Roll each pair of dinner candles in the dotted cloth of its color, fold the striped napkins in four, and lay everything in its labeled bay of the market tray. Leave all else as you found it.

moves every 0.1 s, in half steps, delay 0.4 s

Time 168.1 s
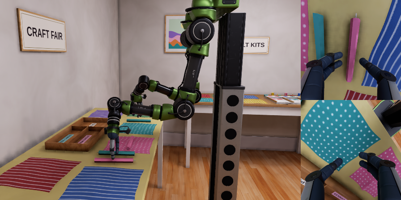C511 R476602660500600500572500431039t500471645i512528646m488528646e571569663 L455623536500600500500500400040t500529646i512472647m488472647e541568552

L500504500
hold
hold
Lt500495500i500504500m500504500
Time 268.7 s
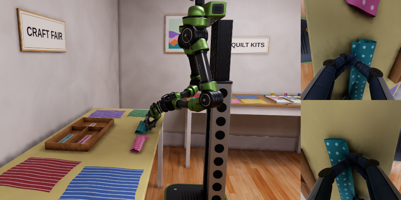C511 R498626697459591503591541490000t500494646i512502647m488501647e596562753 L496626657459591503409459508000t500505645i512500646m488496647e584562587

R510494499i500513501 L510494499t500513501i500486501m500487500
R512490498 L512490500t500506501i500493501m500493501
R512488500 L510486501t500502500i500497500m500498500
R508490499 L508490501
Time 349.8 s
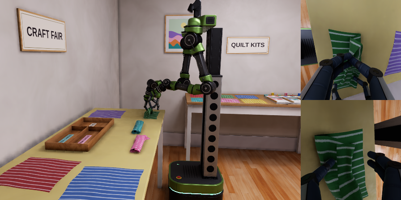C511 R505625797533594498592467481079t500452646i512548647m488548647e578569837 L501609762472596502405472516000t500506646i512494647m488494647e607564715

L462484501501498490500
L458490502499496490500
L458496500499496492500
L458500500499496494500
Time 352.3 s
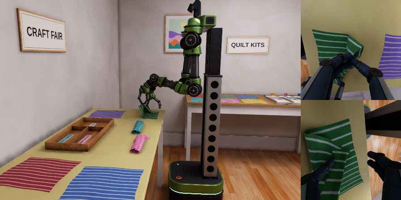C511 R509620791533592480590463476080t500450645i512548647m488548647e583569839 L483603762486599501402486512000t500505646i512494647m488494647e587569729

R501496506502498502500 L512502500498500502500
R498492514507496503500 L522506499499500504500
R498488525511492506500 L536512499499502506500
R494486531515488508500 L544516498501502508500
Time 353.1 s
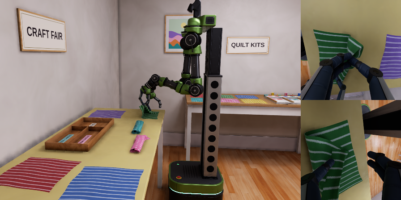C511 R509619792532593482590464477080t500451645i512548647m488548647e583569839 L486604762484599501402484512000t500505646i512494647m488494647e590569727

R491510536509492507500 L542536496502498512500
R492510531509494505500 L540538496500498512500
R493508523 L540540496499500510500
R496504515505496503500 L538542495501500510500
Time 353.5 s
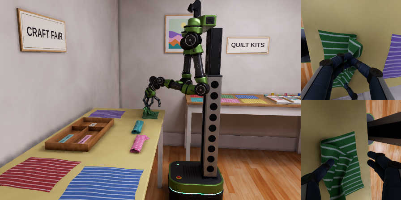C511 R507618799529595492593470480080t500451645i512548647m488548647e584569840 L494609761478598502403478513000t500505646i512494647m488494647e601566721

R499502508502498502500 L534540495501500510500
R501500504 L530536496501500508500
L522526497501500506500
L514518498
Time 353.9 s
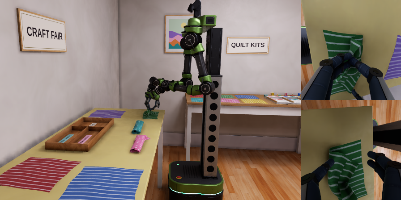C511 R505620805527596497595473483080t500451645i512548647m488548647e585569841 L501616760471596502405471512000t500505645i512494647m488494646e609563713

hold
hold
hold
hold
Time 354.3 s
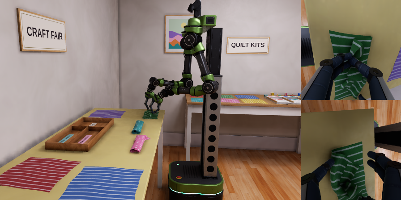C511 R505620806526597498595474483080t500451645i512548647m488548647e585569841 L506622760466594502407466512000t500505645i512494647m488494646e612561710

hold
hold
hold
hold
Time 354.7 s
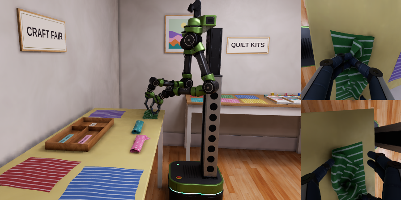C511 R505620806526597498595474483080t500451645i512548647m488548647e585569841 L506623760466594502407466512000t500505645i512494647m488494646e612561710

R498498502496500503500t500502500i500498500m500498500 L498490502
R497496505493502507500m500499500 L493478505
R493492509489502510500t500508500i500494500m500494500 L485462508
R490490512486502512500t500501500i500499500m500499500 L479452511
R488490512482502515500t500508500i500494500m500494500 L476446514
R486490512482504515500t500501500i500499500m500499500 L474442514
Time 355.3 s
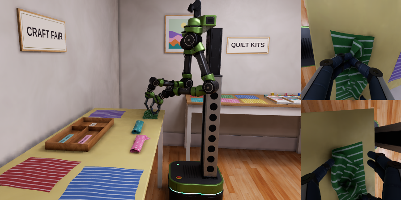C511 R505620806526597498595474483080t500451645i512548647m488548647e585569841 L506622760466594502407466512000t500505645i512494647m488494646e612561710

R486488512482504515500m500499500 L474442514
R488488512482504515500t500498500 L476442514
R486488512482502517500 L475442512
R488490512482502515500 L475442512
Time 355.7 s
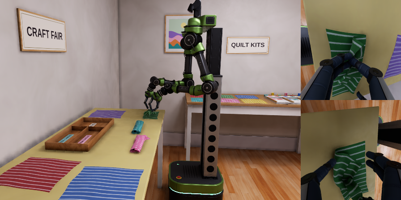C511 R503619807519598490597479484071t500455645i512544647m488544647e589569842 L503615761466594503407466511000t500505645i512494647m488494646e610562711

R486490512482504515500 L475440510498500502500
R488490512482504515500 L477442509
R488490512482504515500 L477442507500500502500
R488490512482504517500 L477442507500500502500
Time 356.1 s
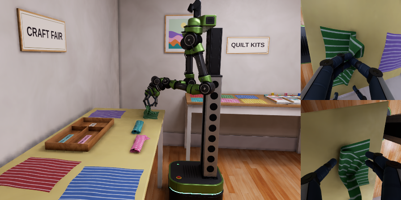C511 R500617809510597479598486484069t500456645i512543647m488543647e594569844 L498605763466594502407466512000t500505645i512494647m488494646e606564714

R486490512482504517500 L477440507
R488490512482502515500 L477440507500500502500
R486490512482502515500 L477440507
R486490512482504515500 L475440508501500504500
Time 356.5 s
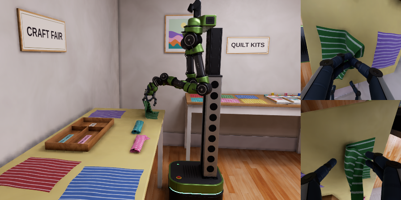C511 R497615811500594467598494483070t500456645i512543647m488543647e599569844 L493594765465594502407465512000t500505645i512494647m488494646e600566719

R488492512482504515500 L477442507
R487490510482504515500 L477442505
R487490510484502514500 L479446505
R489492510486502514500 L482452505
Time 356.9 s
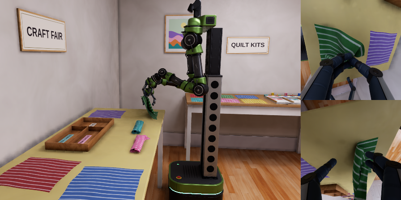C511 R494614813492590458598500482070t500456645i512543647m488543647e601568843 L489585766465593502407465512000t500505645i512494647m488494646e595567722

R493494507489502510500 L486462504500500502500
R497496505493502507500 L492474501
L498486500
hold
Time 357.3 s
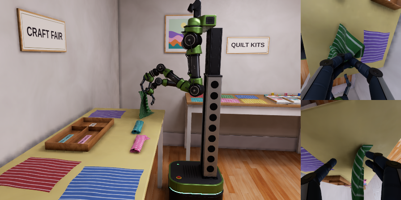C511 R491612814484584449598507479070t500456645i512543647m488543647e604568842 L484575768463593502408463512000t500505645i512494647m488494646e588569726

hold
hold
hold
hold
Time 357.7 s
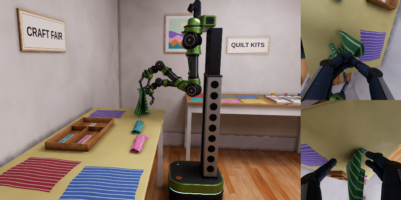C511 R490611815479581445597510478070t500456645i512543647m488543647e605568841 L482570768463593503408463511000t500505645i512494647m488494646e584569729

hold
hold
hold
hold
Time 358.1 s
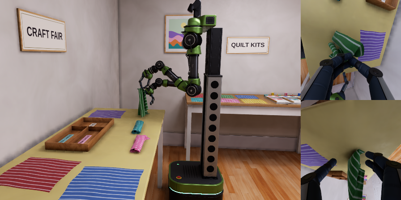C511 R490611815479581445597510478070t500456645i512543647m488543647e605568841 L482570768463593503408463511000t500505645i512494647m488494646e584569729

hold
hold
hold
hold
